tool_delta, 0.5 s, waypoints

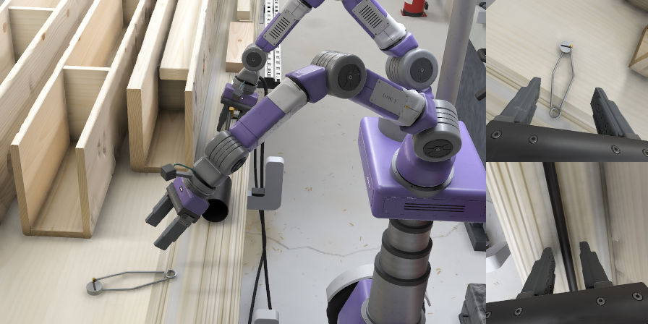R -7 1056 1861, -31 94 -16, -95 -30 6, 36. L -144 963 1257, -62 76 -20, -32 -1 95, 72. Camera 1085, 2 53 85, 100 -3 0

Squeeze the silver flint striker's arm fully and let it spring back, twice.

R499486413500500500500 L500500500
